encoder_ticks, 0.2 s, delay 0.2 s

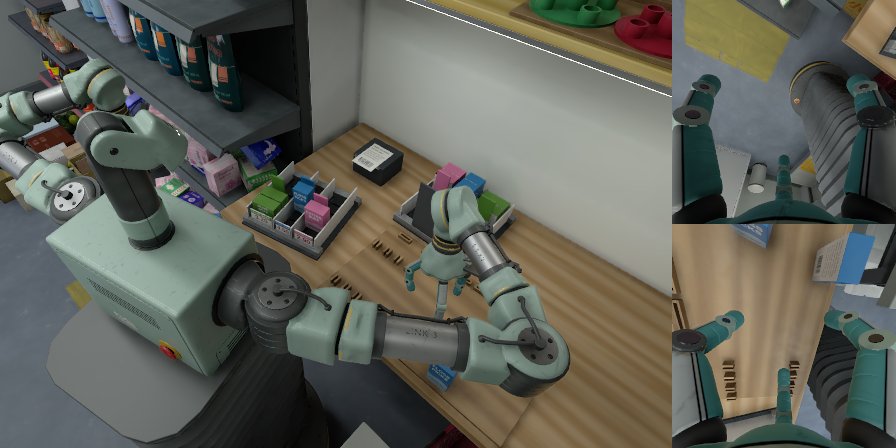R joints 88 76 -84 124 -132 131 37, 329 -402 134, -17 -9 -98, -79 61 8, 99, tips 0 -58 147, 50 29 147, -49 28 146. L joints 110 89 -88 136 -122 132 -47, 272 400 205, 0 0 -100, 68 -74 0, 142, tips 0 82 147, 71 -41 147, -71 -41 147. Torso joints 385. Base. Camera -200 -450 929, 57 32 -75, 50 -87 1
3044,2915,1098,3455,541,3542,2471,99,0,-58,147,50,29,147,-49,28,146,3295,3065,1052,3596,656,3554,1512,142,0,82,147,71,-41,147,-71,-41,147,385,0,0,2048

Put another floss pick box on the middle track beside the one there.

3039,3005,1095,3302,471,3517,2456,99,0,-57,147,50,29,147,-49,28,146,3295,3064,1052,3595,656,3554,1512,142,0,82,147,71,-41,147,-71,-41,147,385,0,0,2048
